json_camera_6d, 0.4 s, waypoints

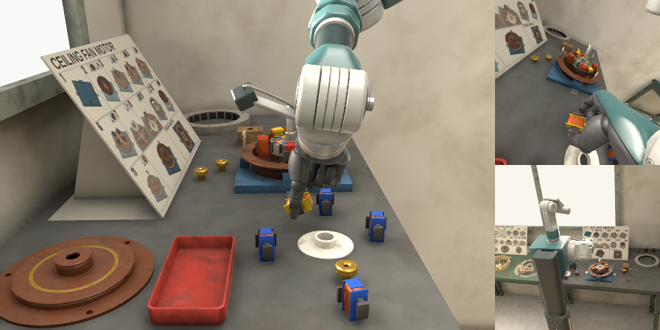R 74 55 683, -16 88 44, 27 -39 88, 19, tips 15 23 124, 14 71 125, 7 44 65, -10 41 58, -21 41 52. Base. Camera 332, -4 -94 -34
{"arm": {"position": [0.074, 0.055, 0.683], "rotation": [-0.951, -0.254, 0.174, 0.266, -0.393, 0.880], "gripper": 0.019, "thumb": [0.015, 0.023, 0.124], "index": [0.014, 0.071, 0.125], "middle": [0.007, 0.044, 0.065], "ring": [-0.010, 0.041, 0.058], "little": [-0.021, 0.041, 0.052]}, "base": [0.000, 0.000, 0.000]}

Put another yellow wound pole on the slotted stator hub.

{"arm": {"position": [0.064, 0.052, 0.693], "rotation": [-0.994, 0.106, -0.009, -0.049, -0.388, 0.920], "gripper": 0.004, "thumb": [0.017, 0.044, 0.118], "index": [0.018, 0.050, 0.120], "middle": [0.007, 0.045, 0.063], "ring": [-0.010, 0.043, 0.056], "little": [-0.021, 0.041, 0.051]}, "base": [0.000, 0.000, 0.000]}
